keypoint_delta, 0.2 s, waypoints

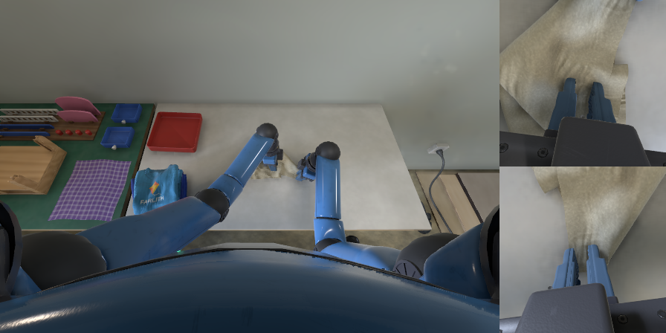R 217 797 378, -19 98 8, 27 -3 96, 14. L 107 796 426, 21 98 -4, -22 0 -98, 18. Base. Camera 813, 0 88 47, 100 0 0

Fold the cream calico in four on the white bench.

R501504504501500504499501494 L501504503500501504498501496 B500501500
